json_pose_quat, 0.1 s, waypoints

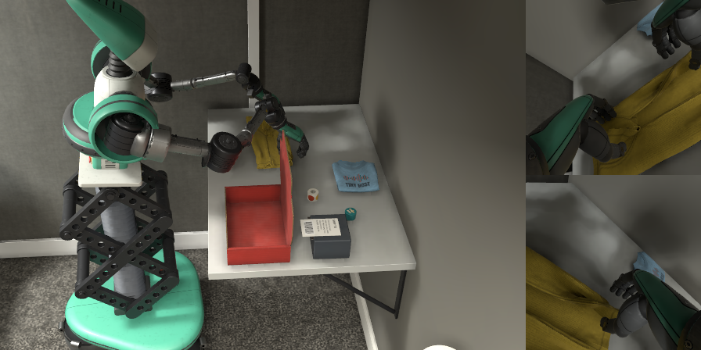R 592 75 40, -9 0 -100, 99 -6 -9, 50, tips 15 14 125, 21 79 125, 4 79 125, -13 80 121, -28 82 109. L 551 267 49, -8 0 -100, -99 7 8, 50, tips 15 -14 124, 21 -79 125, 4 -79 125, -13 -80 121, -28 -82 109. Base. Camera 142 -1758 1381, 15 78 -61, 98 -19 0
{"right": {"position": [0.592, 0.075, 0.040], "rotation": [0.030, -0.726, -0.686, 0.032], "gripper": 0.050, "thumb": [0.015, 0.014, 0.125], "index": [0.021, 0.079, 0.125], "middle": [0.004, 0.079, 0.125], "ring": [-0.013, 0.080, 0.121], "little": [-0.028, 0.082, 0.109]}, "left": {"position": [0.551, 0.267, 0.049], "rotation": [0.029, 0.682, -0.730, -0.029], "gripper": 0.050, "thumb": [0.015, -0.014, 0.124], "index": [0.021, -0.079, 0.125], "middle": [0.004, -0.079, 0.125], "ring": [-0.013, -0.080, 0.121], "little": [-0.028, -0.082, 0.109]}, "base": [0.000, 0.000, 0.000]}

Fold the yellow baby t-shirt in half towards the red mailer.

{"right": {"position": [0.588, 0.076, 0.040], "rotation": [0.048, -0.725, -0.685, 0.051], "index": [0.021, 0.078, 0.125], "middle": [0.005, 0.079, 0.125], "little": [-0.028, 0.082, 0.110]}, "left": {"position": [0.548, 0.260, 0.048], "rotation": [0.048, 0.681, -0.729, -0.047], "thumb": [0.015, -0.015, 0.124], "middle": [0.004, -0.080, 0.126], "ring": [-0.013, -0.080, 0.122], "little": [-0.027, -0.082, 0.109]}}
